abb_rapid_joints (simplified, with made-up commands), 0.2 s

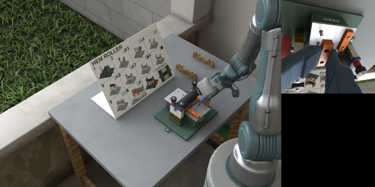R joints 39 18 141 64 35 -100, 384 -123 142, 37 36 -86, -10 93 35, 14. Torso joints 193. Base. Camera -242 669 1189, 56 -41 -72, -61 -79 -3
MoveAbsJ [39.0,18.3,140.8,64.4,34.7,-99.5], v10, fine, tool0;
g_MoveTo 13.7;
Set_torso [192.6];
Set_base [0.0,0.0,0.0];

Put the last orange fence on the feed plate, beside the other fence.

MoveAbsJ [39.4,20.8,140.2,65.0,35.0,-101.5], v50, fine, tool0;
g_MoveTo 0.1;
Set_base [0.0,0.1,0.0];
